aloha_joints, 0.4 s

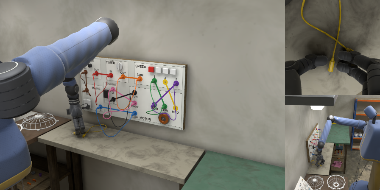R joints 104 -5 -127 88 -57 15 -49, 740 154 828, 2 -9 -100, -62 -78 6, 20, tips 0 -22 159, 15 21 160, -15 20 160. Torso joints 705. Base. Camera -398 -933 1526, 83 48 -29, 50 -87 -1
[1.823, -0.089, -2.222, 1.531, -1.000, 0.256, -0.864, 0.13, 0.000, -0.022, 0.159, 0.015, 0.021, 0.160, -0.015, 0.020, 0.160, 0.705, 0.000, 0.000, 0.000]

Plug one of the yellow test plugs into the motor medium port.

[1.810, -0.092, -2.228, 1.521, -0.995, 0.249, -0.867, 0.13, 0.000, -0.023, 0.158, 0.015, 0.021, 0.160, -0.015, 0.021, 0.160, 0.705, 0.000, 0.000, 0.000]
